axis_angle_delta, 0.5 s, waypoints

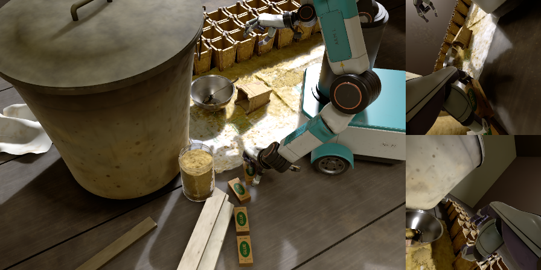R 337 -230 253, 57 5 -82, 82 6 57, 56, tips 15 12 122, 23 83 123, 7 83 123, -9 32 78, -18 32 70. L 266 283 65, 35 11 -93, -28 96 1, 88, tips 15 5 122, 24 -100 120, 6 -97 123, -8 -29 66, -17 -31 59. Camera 183 1193 1204, 18 -67 -72, -98 -22 -4

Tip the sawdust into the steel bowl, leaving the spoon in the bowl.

right position: 0.0 0.0 0.0; gripper: 5.6; thumb: 0.0 -0.1 0.0; middle: 0.0 0.0 0.0; ring: 0.0 0.0 -0.1; little: 0.0 0.0 0.0
left position: 7.6 -1.8 -0.1; rotation: 0.02 -0.05 1.00 10.8; gripper: 7.4; thumb: 0.0 -0.8 0.1; index: 0.0 0.3 0.1; middle: 0.0 0.4 0.0; ring: 0.0 0.0 -0.1; little: 0.0 0.0 0.1
